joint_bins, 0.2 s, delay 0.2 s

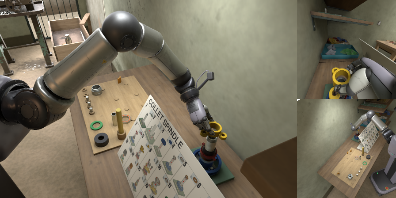R joints 155 41 -38 95 104 68 10, 243 -622 217, 2 -64 -77, -100 -2 0, 29, tips 12 10 104, 12 65 105, 5 38 53, -8 36 47. Torso joints 845. Base. Camera -279 -522 730, 76 17 -62, 21 -98 -1

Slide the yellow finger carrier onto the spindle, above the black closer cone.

128 128 128 128 128 128 128 42 128 128 128 128 128 128 128 128 128 128 128 128 128 128 128 128
